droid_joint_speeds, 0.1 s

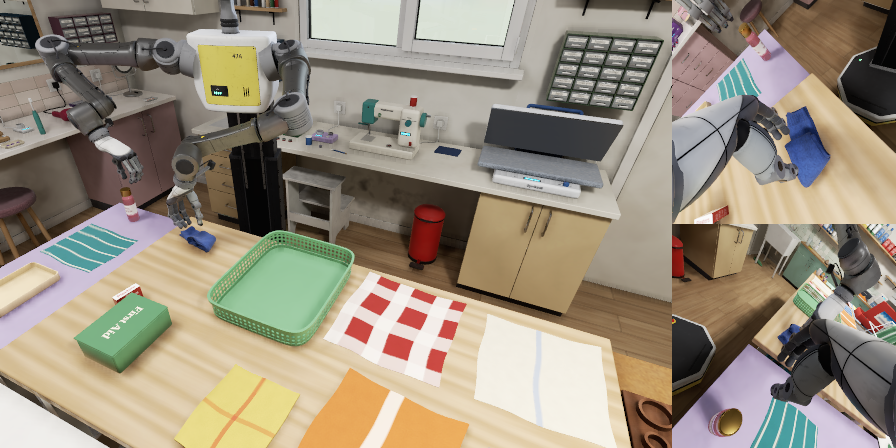R joints 39 91 -62 135 93 -34 -30, 438 -302 1032, 0 1 -100, 27 96 1, 37, tips 14 24 134, 25 77 135, 7 78 135, -11 78 131. L joints 74 27 -86 92 85 -58 -34, 584 -34 954, 16 28 -95, 34 88 32, 50, tips 13 -18 134, 25 -84 135, 6 -84 136, -11 -84 132. Torso joints 876. Base. Camera 1617 494 1658, -83 -5 -55, -7 100 2

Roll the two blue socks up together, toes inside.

[0.00, 0.00, 0.00, 0.00, 0.00, 0.00, 0.00, 0.64, 0.000, 0.000, 0.000, 0.000, 0.000, 0.000, 0.000, 0.000, 0.000, 0.000, 0.000, 0.000, -0.24, 0.25, 0.31, -0.12, 0.28, 0.29, -0.20, 0.52, 0.000, 0.000, 0.000, 0.000, 0.000, 0.000, 0.000, 0.000, 0.000, 0.000, 0.000, 0.000, 0.000, 0.000, 0.000, 0.00]
